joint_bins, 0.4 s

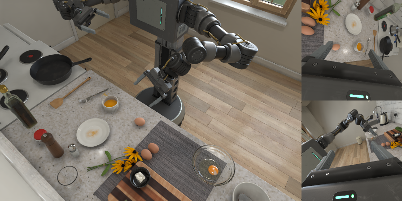R joints 70 39 -44 110 -43 33 -86, 473 -46 408, -18 98 -7, 97 16 -19, 110. L joints 96 64 -80 108 -62 6 -44, 588 326 259, 49 -46 -74, -16 -88 45, 110. Torso joints 807. Camera 1055 721 959, -50 -38 -77, -62 78 1

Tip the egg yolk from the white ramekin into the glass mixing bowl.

128 128 128 128 128 128 128 255 121 66 102 114 118 89 145 255 128
